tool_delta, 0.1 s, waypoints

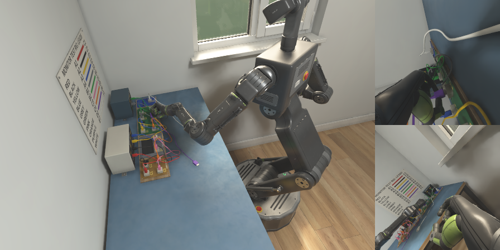R 280 768 1234, -68 9 -72, -73 1 69, 9, tips 18 30 106, 18 64 108, 7 44 74, -10 40 66, -21 39 60. L -301 849 1100, -88 44 -17, 20 4 -98, 6, tips 17 -32 107, 18 -62 109, 6 -45 62, -10 -43 56, -22 -42 51. Base. Camera 898, -6 65 76, 100 9 0

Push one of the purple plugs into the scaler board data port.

R500501500500500500501t500499500i500500500m500500500r500500501l500500499 L509501502500500501494t505478486i506524483m500500501r500500500l500500500 B500500500
